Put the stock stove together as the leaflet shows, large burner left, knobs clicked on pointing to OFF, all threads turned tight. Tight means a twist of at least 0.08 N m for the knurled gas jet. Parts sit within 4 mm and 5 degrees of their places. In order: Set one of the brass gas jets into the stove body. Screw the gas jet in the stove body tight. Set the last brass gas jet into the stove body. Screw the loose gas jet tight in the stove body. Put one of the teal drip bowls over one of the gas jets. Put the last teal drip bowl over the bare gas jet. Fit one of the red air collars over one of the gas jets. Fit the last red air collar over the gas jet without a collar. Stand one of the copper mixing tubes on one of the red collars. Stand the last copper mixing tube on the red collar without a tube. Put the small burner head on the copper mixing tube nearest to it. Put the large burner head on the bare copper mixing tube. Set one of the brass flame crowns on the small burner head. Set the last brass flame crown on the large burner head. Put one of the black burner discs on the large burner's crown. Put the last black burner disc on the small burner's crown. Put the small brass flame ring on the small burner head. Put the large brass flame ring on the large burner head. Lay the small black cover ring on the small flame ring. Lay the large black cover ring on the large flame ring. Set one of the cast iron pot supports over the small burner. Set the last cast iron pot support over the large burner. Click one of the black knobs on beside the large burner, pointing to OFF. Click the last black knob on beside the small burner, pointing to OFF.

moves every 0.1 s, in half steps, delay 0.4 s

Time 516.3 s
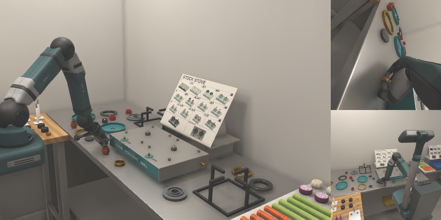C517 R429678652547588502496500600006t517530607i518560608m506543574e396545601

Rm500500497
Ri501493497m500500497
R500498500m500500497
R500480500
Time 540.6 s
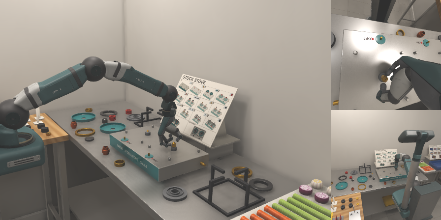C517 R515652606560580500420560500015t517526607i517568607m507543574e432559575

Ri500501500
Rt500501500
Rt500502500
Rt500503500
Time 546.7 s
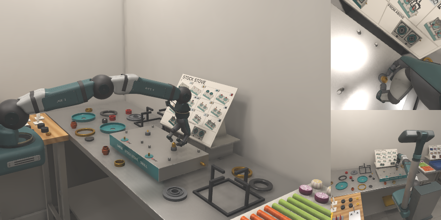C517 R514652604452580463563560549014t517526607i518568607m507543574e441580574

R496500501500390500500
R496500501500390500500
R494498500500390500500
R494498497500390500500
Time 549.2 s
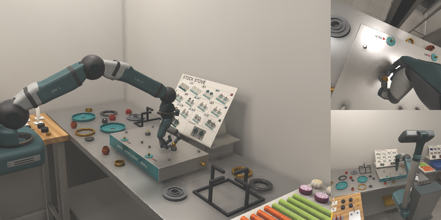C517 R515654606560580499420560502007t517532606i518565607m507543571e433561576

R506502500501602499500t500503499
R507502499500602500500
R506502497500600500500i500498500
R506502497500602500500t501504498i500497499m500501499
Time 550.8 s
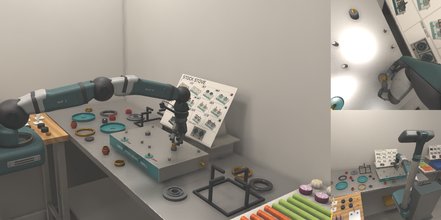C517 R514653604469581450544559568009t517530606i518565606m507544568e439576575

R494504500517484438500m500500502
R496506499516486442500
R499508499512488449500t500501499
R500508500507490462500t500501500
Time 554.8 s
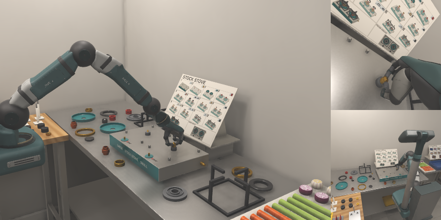C517 R514655605498600508597500525003t511533607i518559608m507544563e425545566

R499504504537536495500t510521486
R499504504533528493500
R500504506524520493500
R500504506513510496500
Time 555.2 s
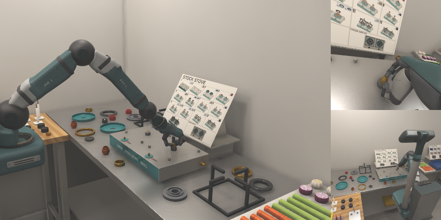C517 R514654605504593536600500490003t510534606i518560609m507544563e425544565

R501504507504504499500
Rt512519489i505477484
R503502506
Rt510515493i504482489
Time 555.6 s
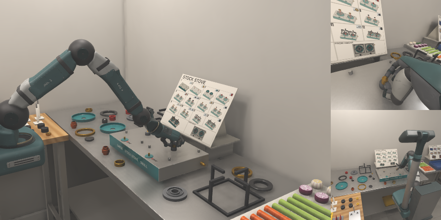C517 R514654606516583553596500471002t507535605i518561609m507544563e425544565

Rt503505498i501493497
Rt500499500i500501500
Rt500496501i500503500
Rt499494502i499505500
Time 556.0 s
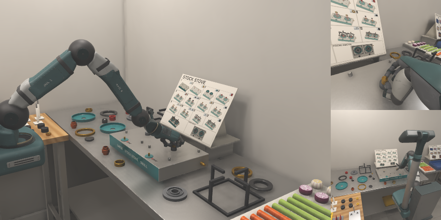C517 R514654605516583554596500471002t507535605i518561609m507544563e425544565

Rt504489502i499511499m500499505
R501500496t507491502i499509499m500500506
R501500496t508494501i499505499m500500506
Rt506498499i500500499m499500506
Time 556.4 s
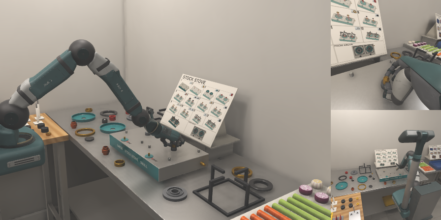C517 R514655607516583554596500471007t507532606i518564609m507544563e425544565

Rm499499505
hold
R500498500t501500500m500500502
R499498501
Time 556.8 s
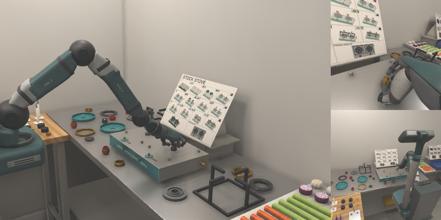C517 R514655606516583553596500471019t514524607i517572608m507544570e425545565

R499496501
R499494501
Rt501500500
R500498500
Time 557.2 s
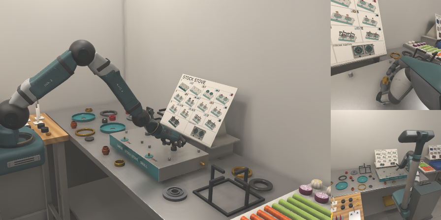C517 R514654606516583553596500471019t516523606i517571608m506543574e425544565

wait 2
R500478500
R500454503
R496438510497494500500
R491434523493488499500
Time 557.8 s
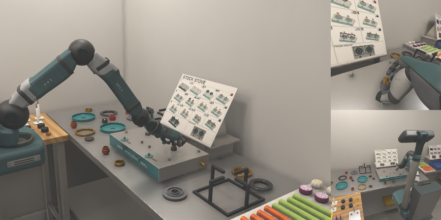C517 R514654606516583553596500471019t517523606i517571608m506543574e425544565

R487448541487480496500
R483468554483474494500
R480486559480472494500
R477494562482470493500
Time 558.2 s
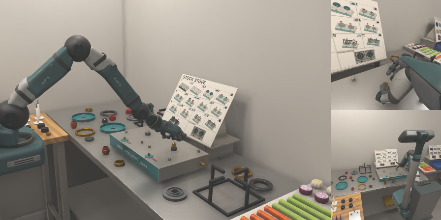C517 R514643608515584552596499473019t517523606i517571608m506543574e419537564

R477498562482470493500
R477502562482470493500
R477504562483470491500
R477506562483470491500
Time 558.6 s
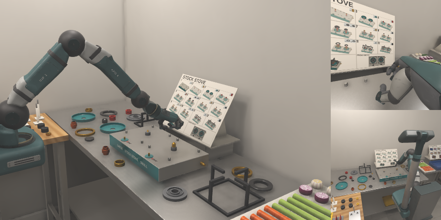C517 R510638618510589544599492493019t517523606i517571608m506543574e415536568

R475508561483470491500
R477508562483470491500
R477508562485470490500
R475508561485472490500
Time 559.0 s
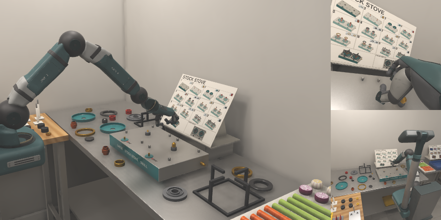C517 R505638631507594533598487517019t517523606i517571608m506543574e415538573

R474506562485470490500
R474508562485470490500
R475508561485470490500
R475506561485470487500
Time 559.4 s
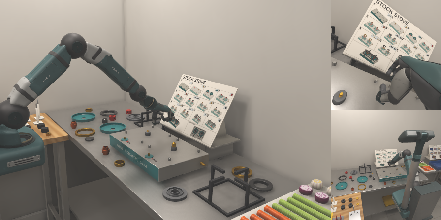C517 R500640644508597522590484540019t517523606i517571608m506543574e414540579

R473508561486470489500
R473508561486472489500
R475508561486470489500
R474508562486470486500
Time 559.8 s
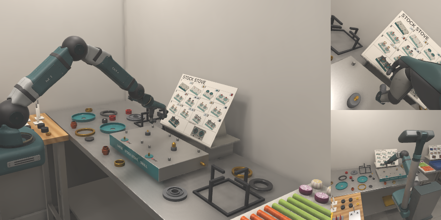C517 R495642656512599511577484562019t517523606i517571608m506543574e413544585

R473508561486470486500
R473508561487472487500
R473510561487472487500
R473512561486470486500
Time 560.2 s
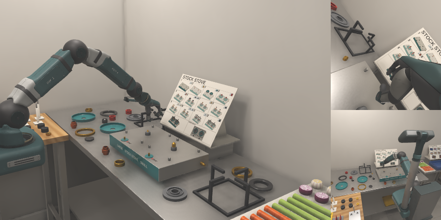C517 R490644669520598503560485579019t517523606i517571608m506543574e412548592

R473516561486470486500
R473522561487470484500
R474534559487472484500
R473546558489472486500
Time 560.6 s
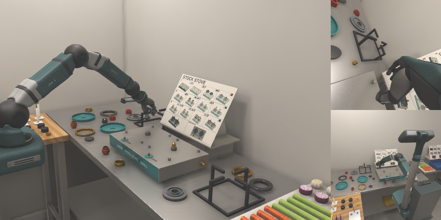C517 R485646682530596499539489591019t517523606i517571608m506543574e411554598

R476564552490476487500
R481576541493480490500
R489570523497490494500
R496552507500496497500
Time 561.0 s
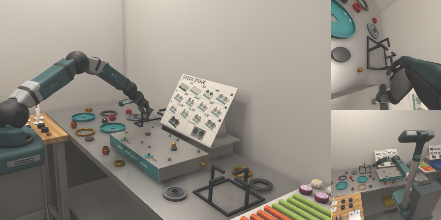C517 R479652695541591497517496599019t517523606i517571608m506543574e410564606

R499526501
hold
hold
hold
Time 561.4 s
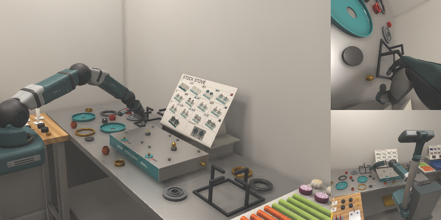C517 R477666702546589497505500600019t517523606i517571608m506543574e410576611

R499518499
R499536499
R499542499
R501534499t500505500i500495500
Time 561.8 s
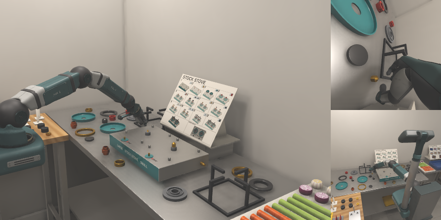C517 R476668702547588498505500600019t517523606i517571608m506543574e410577611

R500524497
R500510500
Ri500495500
Ri500495500
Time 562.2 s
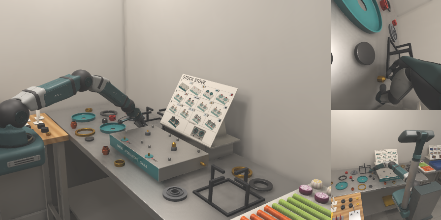C517 R476676702547588498505500600018t517524606i517570608m506543574e411582612

Rt501501500i501495500
Rt501502500i501495500
Rt501503500i501495500
Rt500504500i500495500
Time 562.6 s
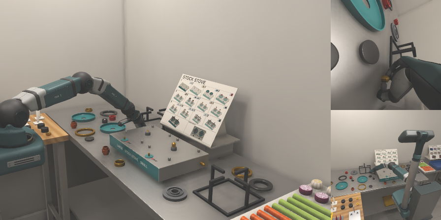C517 R476678702547588498505500600010t517528606i518564608m506543574e411583612

Rt499500500i500499499
Rt500501499i500498498m500500499
Rt500504498i501496497m500500497
Rt501505497i501495497
R500496500t500506498i501494498m500500497
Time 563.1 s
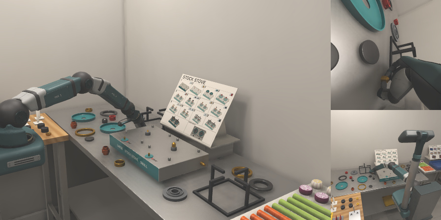C517 R476678702547588498505500600006t518531607i518560609m506543574e411583612

R500478500m500500497
R500454500m500500497
R500428497m500500497
R500414494
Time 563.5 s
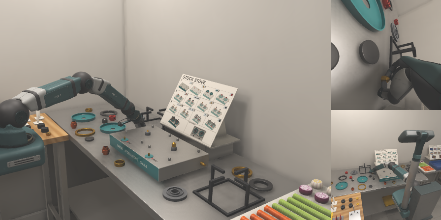C517 R476678702547588498505500600005t518532606i518560607m506543571e411583612

R503402483500502500500i501493497m500500497
R506400469500504500500
R509412443500506500500m500500497
R512430421499508501500
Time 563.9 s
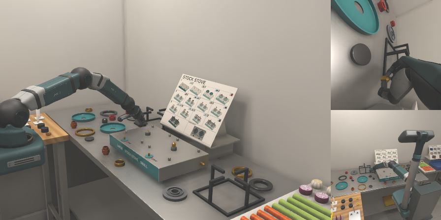C517 R476666701547588498505500600004t518532606i518560608m506544568e410573610

R515454407499512501500
R518476395499514501500m500501498
R519494391499514501500
R519504388499514501500
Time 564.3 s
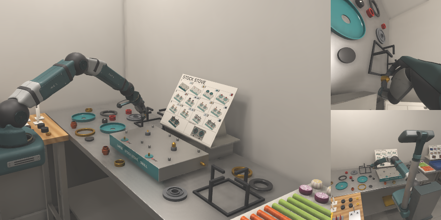C517 R477646692547588497508499600004t518532606i518559608m506544565e407554601

R521514393499514501500
R518524404500514500500
R513536436
R507542470497504500500
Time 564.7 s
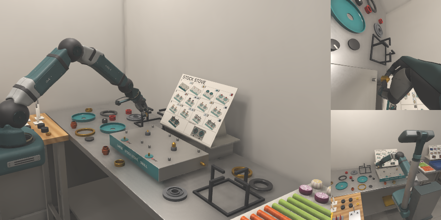C517 R481642670546588492518499598005t518532606i518559608m506544563e406542590

R504528490
R503510497
hold
hold
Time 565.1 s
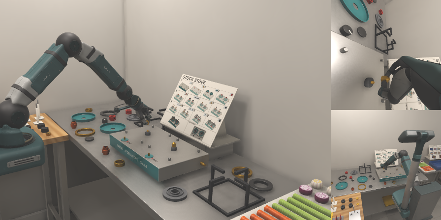C517 R483648653546588489525499597005t518532606i518559608m506545562e409541586

R501506501
R501512499
R501512499
R500510500
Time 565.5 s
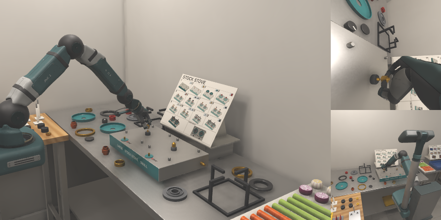C517 R484650653545588488526500597005t518532606i518559608m506545562e409541586

R500510500
R500510500
hold
hold
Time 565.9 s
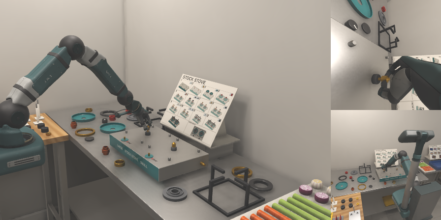C517 R484652653545588488526500597005t518532606i518559608m506545562e410543587

hold
R500500500504510510500
R501500501508522520500
R503500500511532528500
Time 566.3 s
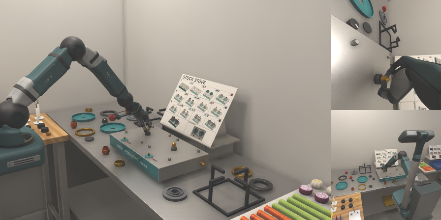C517 R484654652545588488526500597005t518532607i518559608m506545562e411543587

R503500500515540533500
R501500499520546534500
R501500499521550533500
R501502499525554531500
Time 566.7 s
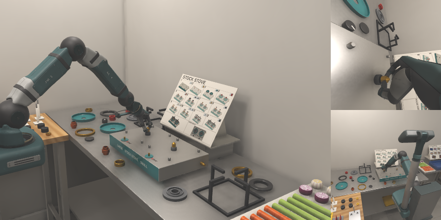C517 R483654652535593487536499593005t517532607i518559608m506545562e411544587

R501502499528554528500
R501502499524546521500
R500502500520534514500t502504498i501495498
R500500500511520509500t500501499i500498499
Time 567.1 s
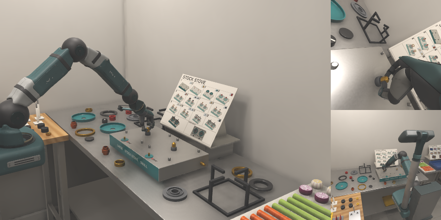C517 R483654652507600494566499575005t517532607i518559608m506545562e413544587

Rt500499500i500501500
Rt500497500i500503500
Rt500495500i499505500
Rt500491500i499510499m500499505
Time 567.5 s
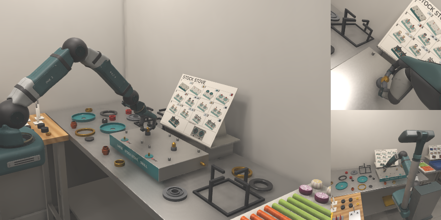C517 R482655653494599511586500552005t516532607i518560609m506545562e413544586

Rt500492500i499508499m500498507
Rt501497499i500505499m500498508
Rt501501499i500501500m500500506
Rm500501505
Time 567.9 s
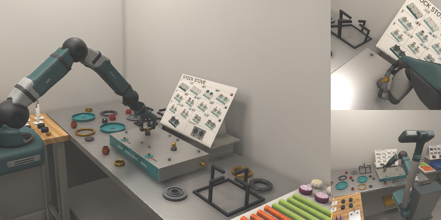C517 R482654653493599512586500550011t516528607i518563609m506545562e413544586

hold
R499500499493496504500t500501500
R497498497483492511500
R500496500469480517500
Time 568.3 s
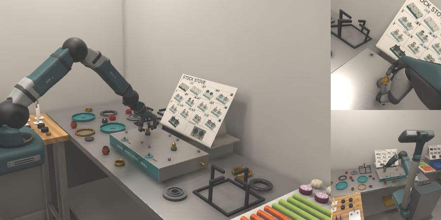C517 R482654653493599512586500550018t517523606i517570608m506543571e413544586

R501496501457462519500
R503494506449444522500
R503494506449428525500
R501496507453412524500
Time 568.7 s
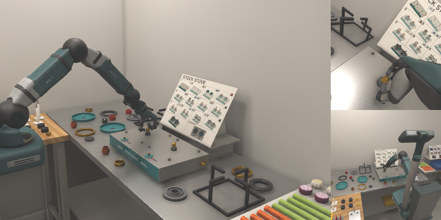C517 R481654652487599502584510554017t517524606i517570608m506544574e414546587

R499496507463406522500
R497498503476418515500
R499498501487430510500
R496498501496422504500
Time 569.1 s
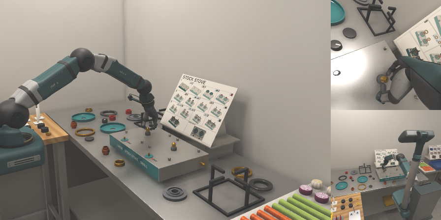C517 R482653651481589459548545575017t517524606i517570608m506544574e421563595

R496500501499408501500
R494500500500402500500
R496500499500400500500
R496500499500400500500
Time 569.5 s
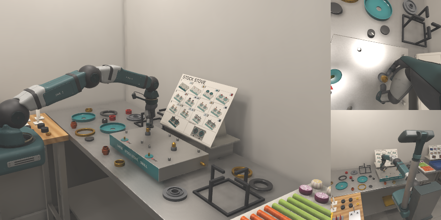C517 R483652652506580440493560580017t517524606i517570608m506544574e422574600

R496500499500400500500
R494498497500400500500
R496498496500400500500
R499498496500400500500
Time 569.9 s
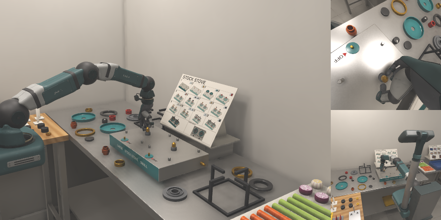C517 R483652652545580460441560554017t517524606i517570608m506544574e419567600

R499500496500402500500
R499500496499416501500
R500500497500436500500i500499500
R501502499500464500500t500502499i500497499
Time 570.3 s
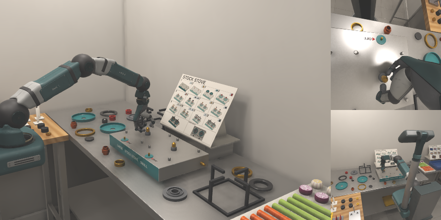C517 R483652653560580502420560498017t517524606i517570608m506544574e416559597

R500502500t500501500i500499500
R500504500t500502499i500498499
R500506500t501504500i501496500
Ri501495500
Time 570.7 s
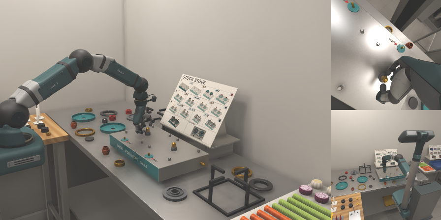C517 R482652654550580534434561456017t517524606i517569608m506544574e416556595

hold
R500500500t500502500i499500500
hold
Rt500502500i500501500
